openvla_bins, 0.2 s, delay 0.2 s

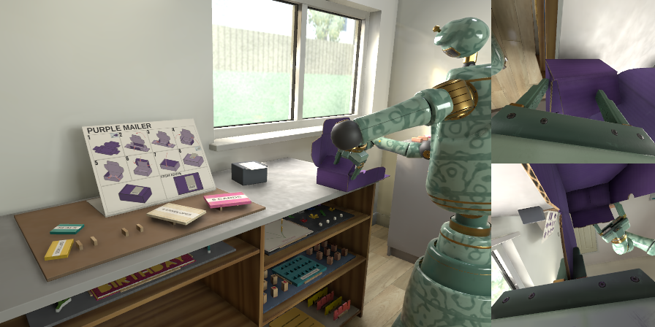R 488 -81 1607, -75 20 -63, 66 21 -72, 3. L 416 24 1397, -13 71 69, -55 -63 55, 90. Base. Camera 440, 1 -97 -23

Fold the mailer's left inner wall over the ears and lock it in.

128 128 128 128 128 128 0 130 130 132 109 143 134 208 128 128 128
